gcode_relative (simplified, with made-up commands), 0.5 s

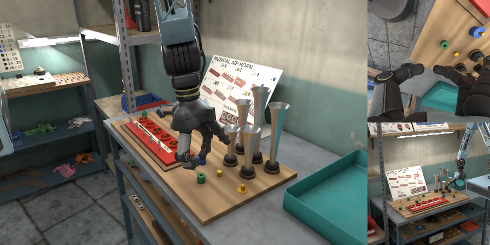R 558 -98 129, 6 -13 -99, 90 44 0, 19, tips 0 -22 158, 30 124 157, 0 20 160, -30 118 163. Base. Camera 210 -593 523, 48 77 -42, 84 -54 -4

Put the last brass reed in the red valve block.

G91 G1 X48.9 Y-38.2 Z-25.2 A-1.3 B-0.7 C34.5 S19.3
M100 (ring) 0.0 3.0 -2.1
